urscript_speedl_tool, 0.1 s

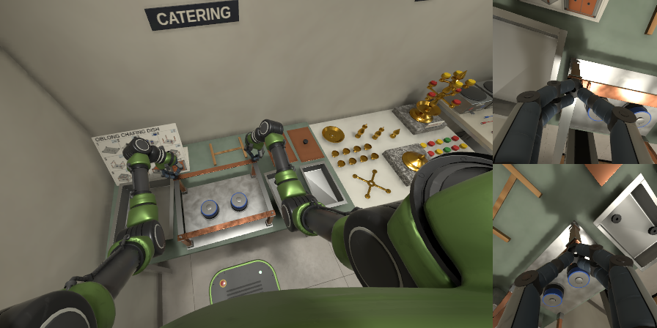R 38 808 557, 2 100 -1, 91 -2 -42, 3, tips 0 -10 145, 12 10 146, -12 10 146. L -346 809 453, -2 100 0, 93 2 37, 3, tips 0 12 145, 12 -9 146, -12 -8 146. Base. Camera 1027, 0 85 53, 100 0 0

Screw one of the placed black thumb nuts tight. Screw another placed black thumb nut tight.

speedl(in_tool([0.002, -0.012, -0.049, 0.09, -0.01, 0.55]), a=5) # right
rq_move(245) # right
set_thumb([0.000, 0.000, 0.000]) # right
set_index([0.000, 0.000, 0.000]) # right
set_middle([0.000, 0.000, 0.000]) # right
speedl(in_tool([0.001, 0.010, -0.040, -0.08, 0.01, 0.54]), a=5) # left
rq_move(246) # left
set_thumb([0.000, 0.000, 0.000]) # left
set_index([0.000, 0.000, 0.000]) # left
set_middle([0.000, 0.000, 0.000]) # left
set_base([0.000, 0.000, 0.00])
